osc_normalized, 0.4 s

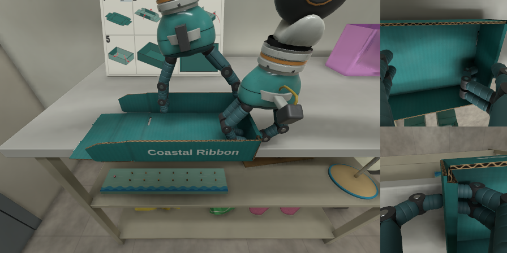R 419 -114 810, 1 7 -100, 0 100 7, 5, tips 0 -8 126, 12 14 129, -12 14 129. L 475 -18 876, 1 -22 -97, -5 -97 22, 126, tips 0 75 145, 12 -74 146, -12 -74 146. Base. Head 0 40. Camera 193 0 1037, 77 0 -64, 0 -100 0

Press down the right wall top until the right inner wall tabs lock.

[-0.004, 0.000, 0.000, 0.000, 0.000, 0.000, 1.00, 0.000, 0.000, 0.000, 0.000, 0.009, 0.007, 0.000, 0.006, 0.003, 0.056, -0.076, -0.073, -0.011, -0.024, -0.147, -1.00, 0.000, 0.000, 0.000, 0.000, 0.000, 0.000, 0.000, 0.000, 0.000, 0.000, 0.000, 0.000, 0.000, 0.000]
